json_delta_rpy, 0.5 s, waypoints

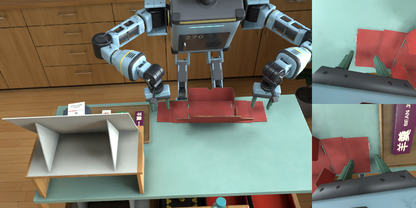R 508 -246 33, -1 8 -100, 5 -100 -8, 60. L 529 215 33, -3 -9 -100, -16 -98 9, 60. Base. Camera 1599 -212 1184, -70 -3 -72, 1 100 -6

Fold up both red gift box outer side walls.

{"right": {"position": {"x": 0.0, "y": 0.0, "z": -10.0}, "rotation": {"roll": 0.0, "pitch": -0.1, "yaw": 0.0}}, "left": {"position": {"x": 0.0, "y": 0.0, "z": -12.0}, "rotation": {"roll": -0.1, "pitch": -0.1, "yaw": 0.0}}, "base": {"forward": -0.1, "left": 0.6, "turn_left": 0.0}}
